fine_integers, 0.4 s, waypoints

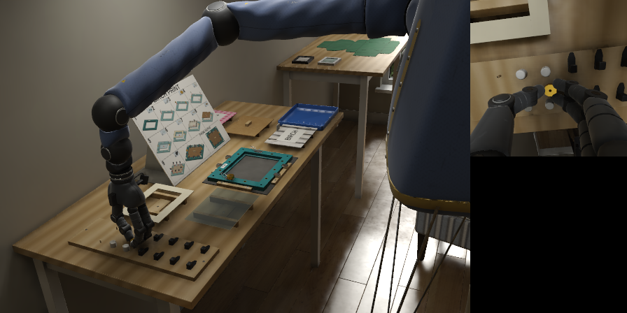R 822 69 35, -1 0 -100, -93 37 1, 13, tips 0 -18 177, 15 17 178, -15 17 178. Base. Camera 228 1042 773, 26 -87 -43, -96 -26 -6
82187,6888,3469,17627,-25931,-63,1273,0,-1832,17655,1517,1672,17781,-1517,1712,17803,0,0,0

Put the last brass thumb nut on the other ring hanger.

82152,6750,4896,17632,-25936,-67,0,0,-1218,17432,1517,1297,17635,-1517,1125,17649,-1,-1,3
